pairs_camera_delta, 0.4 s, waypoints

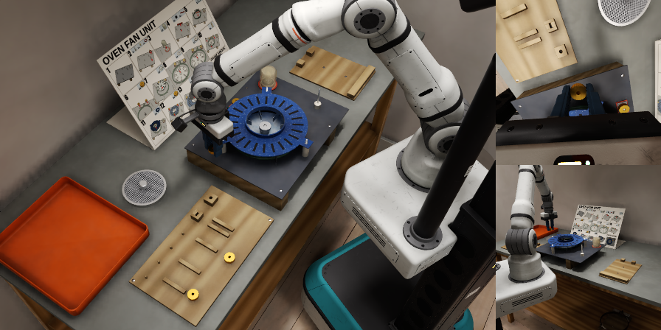R -87 -43 1325, 0 62 79, -68 -58 45, 25. Base. Camera 1170, 0 -61 -79

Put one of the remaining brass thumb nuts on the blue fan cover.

position x=+17 y=-55 z=+19 rotation rx=+0.1 ry=-8.1 rz=-10.6 grip=-11 | base forward=+0 left=+0 turn_left=+0.0
